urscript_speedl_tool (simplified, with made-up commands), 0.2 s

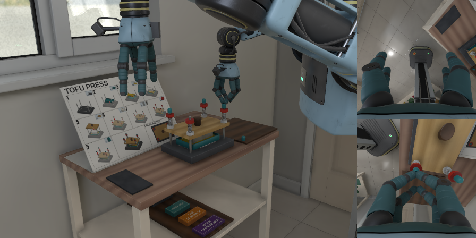R 165 311 1182, -2 100 -1, -81 -1 59, 0, tips 18 -7 131, 19 5 130, -19 7 132, -19 -5 132. L -87 142 703, 0 100 0, 10 0 99, 112, tips 19 66 131, 19 -66 131, -19 -66 131, -19 66 131. Base. Camera 489, -1 31 95, 100 3 0

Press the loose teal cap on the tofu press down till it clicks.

right: speedl(in_tool([0.002, 0.002, 0.004, 0.00, 0.00, 0.00]), a=5)
right: rq_move(255)
right: set_thumb([0.000, 0.000, 0.000])
right: set_index([0.000, 0.000, 0.000])
right: set_middle([0.000, 0.000, 0.000])
right: set_ring([0.000, 0.000, 0.000])
left: speedl(in_tool([-0.001, -0.002, 0.000, 0.00, 0.00, 0.00]), a=5)
left: rq_move(0)
left: set_thumb([0.000, 0.000, 0.000])
left: set_index([0.000, 0.000, 0.000])
left: set_middle([0.000, 0.000, 0.000])
left: set_ring([0.000, 0.000, 0.000])
set_base([0.000, 0.000, 0.00])
